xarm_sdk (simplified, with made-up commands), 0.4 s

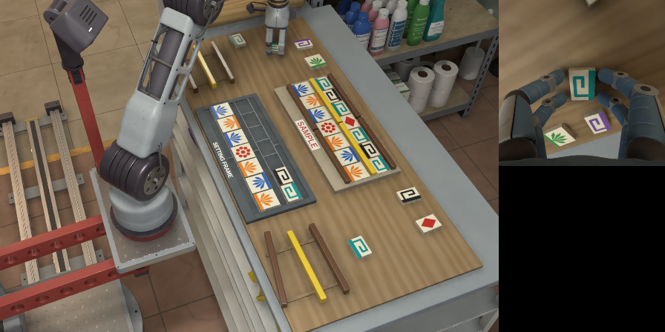R 836 353 28, 0 0 -100, 47 88 0, 43, tips 18 -30 146, 18 30 146, -18 30 146, -18 -30 146. Base. Camera 245 -946 1165, 23 60 -77, 93 -36 0
arm.set_servo_cartesian([836.3, 352.9, 27.9, -179.9, 0.1, 152.2])
arm.set_gripper_position(292)
arm.move_thumb(18.4, -29.8, 146.2)
arm.move_index(18.4, 29.6, 146.4)
arm.move_middle(-18.4, 29.6, 146.4)
arm.move_ring(-18.4, -30.3, 146.2)
base.move(0.0, 0.0, 0.0)

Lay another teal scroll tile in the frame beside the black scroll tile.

arm.set_servo_cartesian([836.5, 353.2, 25.8, -180.0, 0.1, 152.2])
arm.set_gripper_position(188)
arm.move_thumb(18.4, -21.9, 146.2)
arm.move_index(18.4, 20.5, 146.4)
arm.move_middle(-18.4, 21.3, 146.4)
arm.move_ring(-18.4, -22.6, 146.1)
base.move(0.0, 0.1, 0.0)
